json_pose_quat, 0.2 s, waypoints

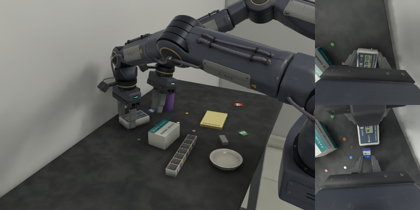R 642 21 35, 7 24 -97, 97 -25 0, 23. L 681 133 19, 2 4 -100, 97 -25 1, 60. Camera 1 771 527, 58 -69 -44, -77 -64 -2
{"right": {"position": [0.642, 0.021, 0.035], "rotation": [0.077, -0.785, -0.607, -0.101], "gripper": 0.023}, "left": {"position": [0.681, 0.133, 0.019], "rotation": [0.010, -0.789, -0.614, -0.019], "gripper": 0.060}}

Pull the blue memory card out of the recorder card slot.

{"right": {"position": [0.632, 0.023, 0.051], "rotation": [0.080, -0.782, -0.609, -0.104], "gripper": 0.000}, "left": {"position": [0.681, 0.132, 0.018], "rotation": [0.014, -0.789, -0.615, -0.014], "gripper": 0.084}}
